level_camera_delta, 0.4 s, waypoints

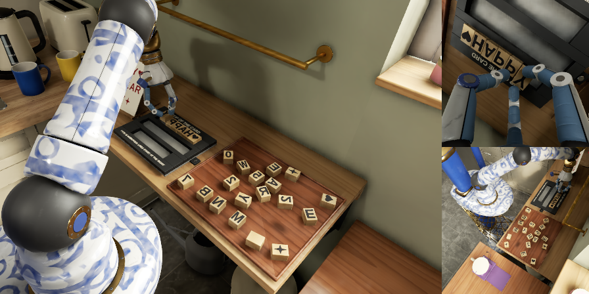R -141 544 800, 24 94 -23, -68 33 66, 26, tips 0 -18 145, 20 9 146, -21 9 146. Base. Camera 605, 3 65 76, 100 -4 0

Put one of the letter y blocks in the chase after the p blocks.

R500510500500498500486t500500500i493499498m507499498 B501500500
